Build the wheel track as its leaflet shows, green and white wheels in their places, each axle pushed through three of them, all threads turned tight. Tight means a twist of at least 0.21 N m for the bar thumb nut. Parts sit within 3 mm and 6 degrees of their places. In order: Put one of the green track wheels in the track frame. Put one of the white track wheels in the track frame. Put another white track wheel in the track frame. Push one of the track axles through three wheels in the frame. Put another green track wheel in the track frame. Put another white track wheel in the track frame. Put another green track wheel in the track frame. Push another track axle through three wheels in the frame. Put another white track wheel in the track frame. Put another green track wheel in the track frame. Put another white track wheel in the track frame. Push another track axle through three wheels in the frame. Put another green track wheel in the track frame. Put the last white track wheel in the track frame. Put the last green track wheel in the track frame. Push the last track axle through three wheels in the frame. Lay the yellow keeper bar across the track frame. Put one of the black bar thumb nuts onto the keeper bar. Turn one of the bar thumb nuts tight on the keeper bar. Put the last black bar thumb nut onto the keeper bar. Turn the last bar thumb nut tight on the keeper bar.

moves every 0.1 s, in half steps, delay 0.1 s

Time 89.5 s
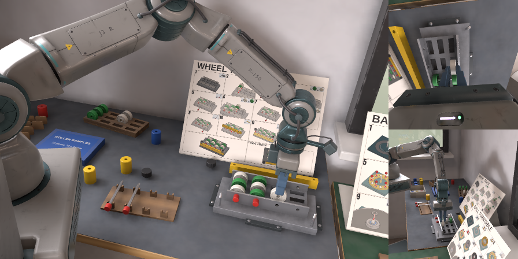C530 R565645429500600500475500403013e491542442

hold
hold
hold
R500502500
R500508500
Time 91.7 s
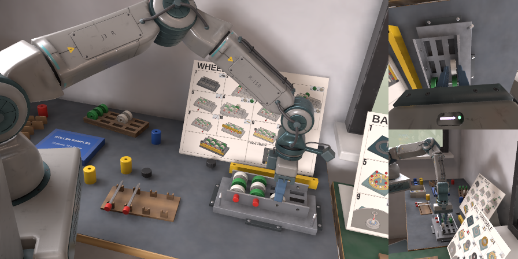C530 R566649429500600500475500403020e492545442

R433480548500502500500
R410488567
R400496574500504500500e421464556
R397500577500504500500
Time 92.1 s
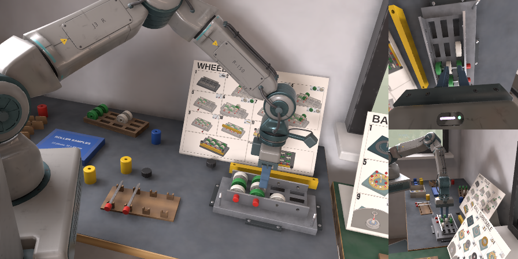C530 R554645438500600501474501403020e482536448

R397500577500504500500
R398498575
R398500575498504501500
R396500576
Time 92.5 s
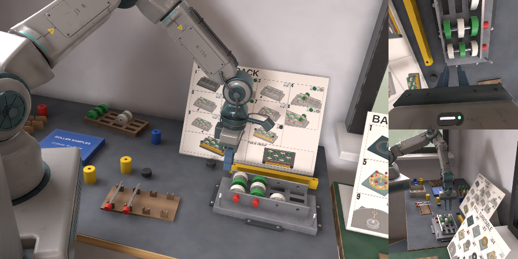C530 R532645454501600501471501404020e464530458

R397500577e411488531
R396500576500504500500e411490527
R396500576e410492522
R397500577501504502500e413494519
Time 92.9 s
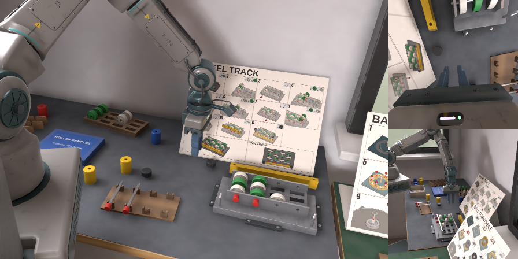C530 R510645470501600500469500405020e445526464

R396500576
R398500575500504500500
R398500575
R397500577500502500500
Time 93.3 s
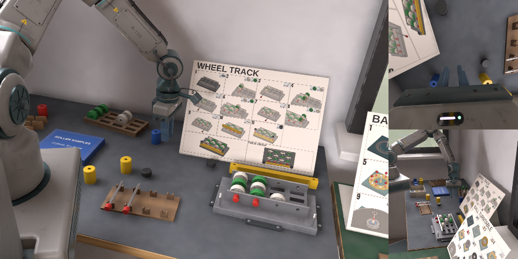C530 R488645486501600500466500406020e427526467

R397500577501502502500
R396500576501504502500
R398500575500504500500e421522502
R396500576500504500500e423528501
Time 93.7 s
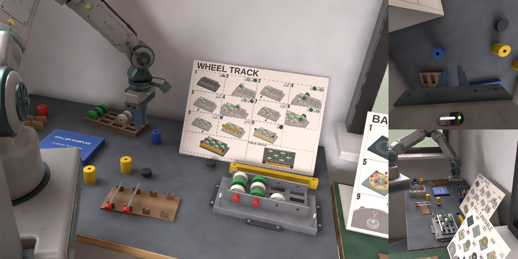C530 R467645502500600500464500407020e410527468

R396500576
R398500575500502500500
R399500576500504500500
R396500576
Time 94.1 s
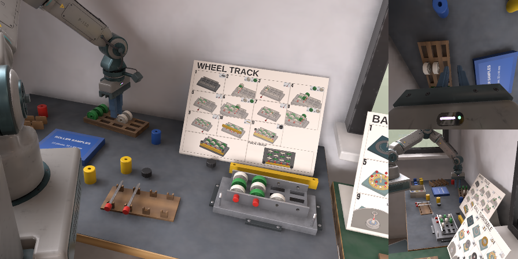C530 R445645518501600500462500407020e395533468

R403502572501502502500
R426510555501502502500
R453518534
R479514515
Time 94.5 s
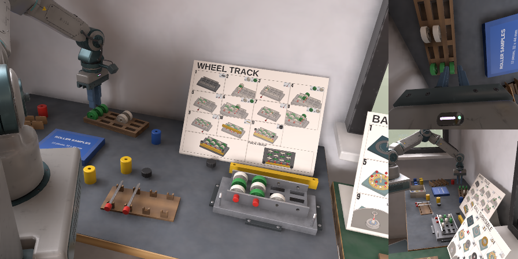C530 R425646533501600499460500408020e387541468

hold
hold
hold
hold
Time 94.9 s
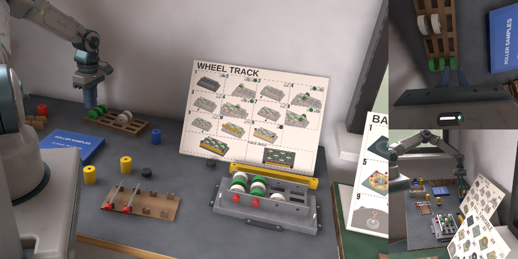C530 R422647535500600500460500408020e386543469

hold
hold
R503516501500502500500
R504530502e498528508
R503532501e497526507
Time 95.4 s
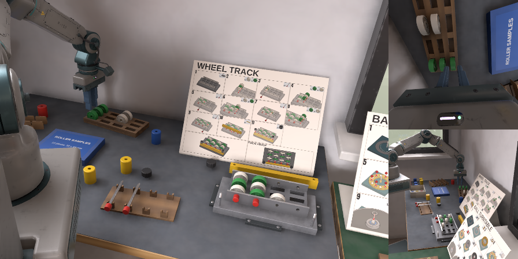C530 R423650535500600500459500409020e387544469

R500524500
R500512500
hold
hold
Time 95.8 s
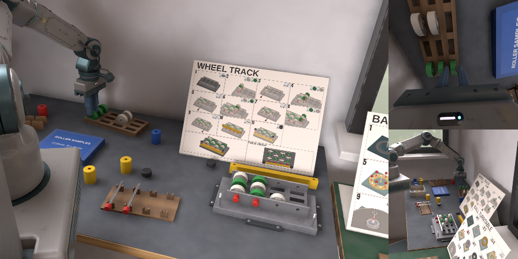C530 R423654535500600500459500409020e386548470

R500500500500500500486
hold
hold
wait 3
R500486500
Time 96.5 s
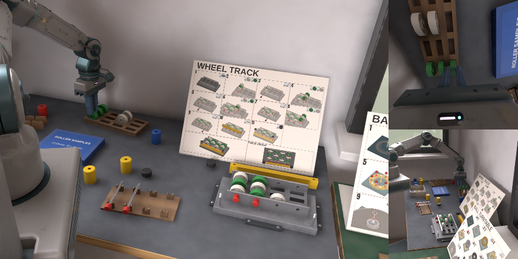C530 R423654535500600500459500409013e387548470

R502466499
R509434495
R521416485
R554434462500498500500
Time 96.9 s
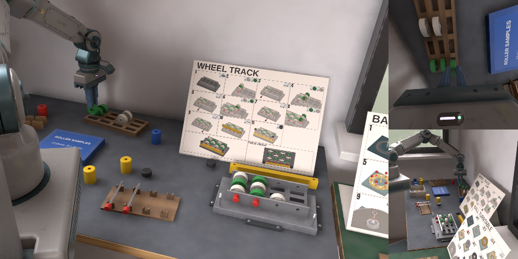C530 R424644534500600500459500409013e386543468

R587472439
R609496428500496500500e544464499
R612500426
R608500424499496498500
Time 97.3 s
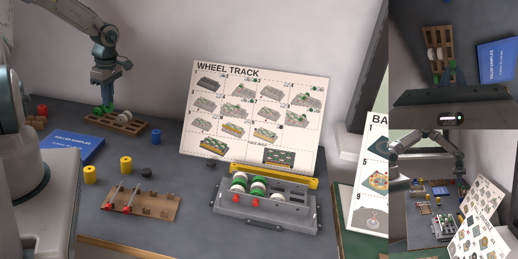C530 R443638522500600500461501408013e392532466

R608498424
R611500425500496500500
R612500426500496500500
R609500426e572488503
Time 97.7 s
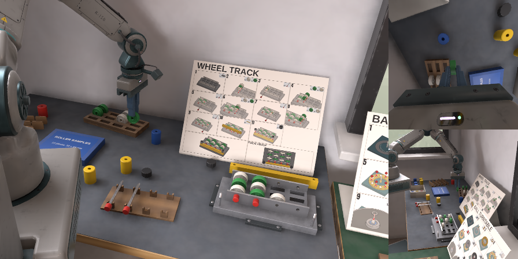C530 R466638506500600501464501407013e406525466

R609500426499496498500e574494501
R608500424e581496497
R611498425500496500500e586496494
R611498425500496500500
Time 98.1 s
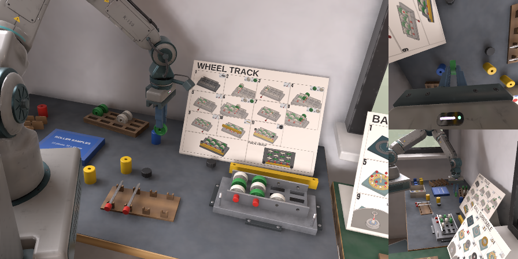C530 R489638490500600500466501406013e423523466

R609500426
R608500424500498500500
R608500424500496500500
R611500425499496498500
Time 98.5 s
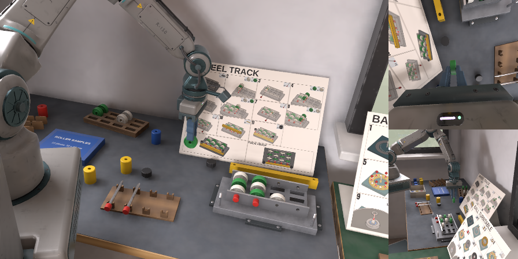C530 R512638474500600501468501405013e442524464

R609500426499496498500e587524477
R609500426500496500500e586526473
R608498424500496500500e588528467
R610498423e588530460
